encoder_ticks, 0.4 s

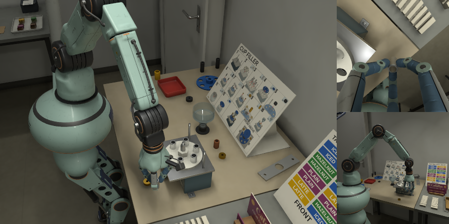R joints 69 37 104 9 37 91, 168 -472 918, 1 -1 -100, -98 -21 -1, 16, tips 0 -16 146, 14 8 145, -14 8 145. Torso joints 308. Base. Camera 25 -1126 1727, 22 75 -62, 96 -29 -2
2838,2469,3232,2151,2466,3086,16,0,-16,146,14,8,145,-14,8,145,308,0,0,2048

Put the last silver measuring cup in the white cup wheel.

2749,2367,3307,2152,2492,3006,1,0,-4,140,-2,-1,136,2,-1,136,307,0,0,2048
